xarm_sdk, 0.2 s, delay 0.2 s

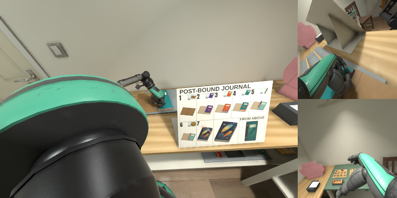R 380 -427 568, 67 43 -60, 67 -71 24, 96, tips 15 -12 123, 21 106 124, 4 106 125, -13 107 122, -28 104 102. L 372 478 37, -8 -12 -99, -46 88 -7, 5, tips 17 -33 105, 18 -62 107, 6 -44 73, -10 -40 65, -21 -39 58. Base. Head 58 38. Camera 88 73 532, 36 67 -65, 84 -53 -8
right.set_servo_cartesian([379.9, -426.9, 568.3, 158.2, -49.9, 60.4])
right.set_gripper_position(850)
right.move_thumb(14.9, -12.0, 123.1)
right.move_index(21.1, 105.6, 124.2)
right.move_middle(3.9, 106.3, 125.3)
right.move_ring(-12.5, 106.7, 121.6)
right.move_little(-28.1, 104.4, 102.2)
left.set_servo_cartesian([372.0, 478.2, 37.0, -176.0, -7.5, -153.0])
left.set_gripper_position(42)
left.move_thumb(17.5, -32.9, 105.5)
left.move_index(18.3, -61.9, 107.2)
left.move_middle(5.9, -43.5, 72.6)
left.move_ring(-9.8, -39.8, 64.9)
left.move_little(-21.1, -38.8, 58.3)
base.move(0.0, 0.0, 0.0)
head.move(57.9, 38.0)

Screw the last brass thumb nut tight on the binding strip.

right.set_servo_cartesian([379.6, -426.9, 568.4, 158.2, -49.9, 60.4])
left.set_servo_cartesian([377.0, 481.7, 39.0, -175.9, -7.9, -133.8])
left.set_gripper_position(118)
left.move_thumb(17.8, -26.9, 107.1)
left.move_index(17.6, -67.2, 107.7)
left.move_middle(5.9, -43.5, 74.4)
left.move_ring(-9.8, -39.8, 65.2)
left.move_little(-21.0, -38.9, 59.4)
head.move(57.8, 37.9)
